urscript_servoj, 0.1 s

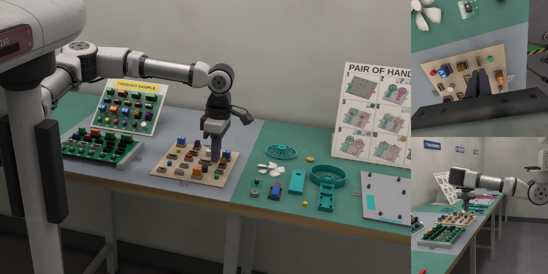R joints -8 100 93 95 81 86 7, 658 -339 857, 1 1 -100, -100 5 0, 4. Torso joints 561. Camera -449 -550 1427, 89 19 -41, 23 -97 5
servoj([-0.1430, 1.7402, 1.6290, 1.6534, 1.4118, 1.5043, 0.1228])
rq_move(246)
set_torso([0.561])

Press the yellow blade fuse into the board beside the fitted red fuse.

servoj([-0.2455, 1.7598, 1.6036, 1.7262, 1.3927, 1.5159, 0.1504])
rq_move(255)
